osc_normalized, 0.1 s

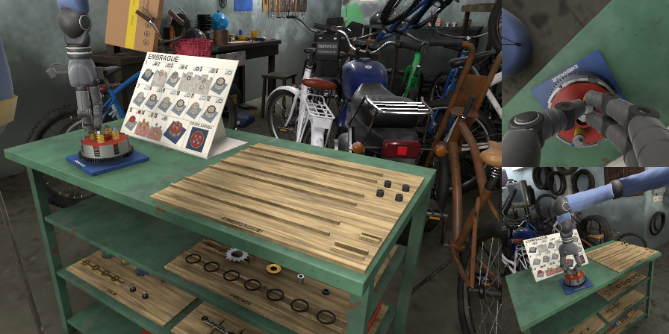R 732 181 111, 1 1 -100, 91 42 1, 0, tips 0 -11 176, 15 8 177, -15 11 177. Base. Camera -171 -511 403, 90 24 -37, 25 -97 0

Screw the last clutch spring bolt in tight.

[0.000, 0.000, 0.000, 0.001, 0.003, -0.161, 1.00, 0.000, 0.000, 0.000, 0.000, 0.000, 0.000, 0.000, 0.000, 0.000, 0.000, 0.000, 0.000]
